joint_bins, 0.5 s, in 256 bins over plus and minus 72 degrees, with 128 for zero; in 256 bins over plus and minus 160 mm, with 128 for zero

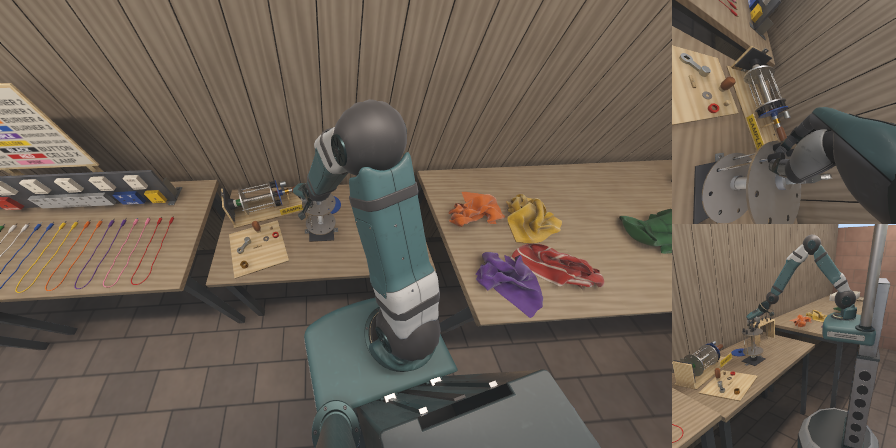R joints -11 30 120 -11 -22, 591 108 258, 16 -20 -97, 87 49 4, 2, tips 16 35 124, 16 58 126, 7 45 63. Torso joints 704. Camera 10 154 926, 56 -15 -82, -26 -96 0

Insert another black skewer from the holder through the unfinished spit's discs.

128 130 128 125 128 0 128 128 128 128 128 128 128 128 128 128
